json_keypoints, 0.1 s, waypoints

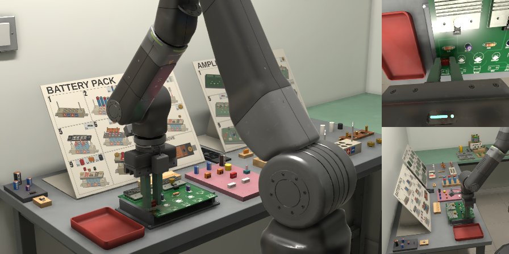R 475 -86 37, 0 0 -100, -20 -98 0, 17. Base. Camera -312 769 529, 60 -76 -27, -79 -62 -1
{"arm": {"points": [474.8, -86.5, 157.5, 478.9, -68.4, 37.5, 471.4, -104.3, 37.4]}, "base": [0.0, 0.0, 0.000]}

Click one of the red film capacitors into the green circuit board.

{"arm": {"points": [474.6, -87.0, 156.2, 478.0, -72.6, 36.2, 472.1, -100.4, 36.1]}, "base": [0.3, 0.1, 0.000]}
